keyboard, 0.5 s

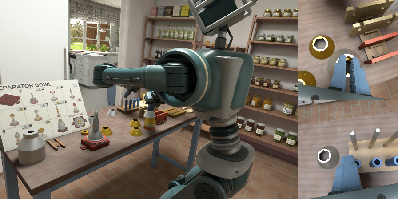R -117 345 1216, -47 82 33, 57 0 82, 0. L 44 353 1027, -19 82 54, 94 0 33, 9. Base. Camera 470, 3 28 96, 99 -10 0

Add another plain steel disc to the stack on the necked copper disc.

R> z4 L> d6 f28 w2 z2
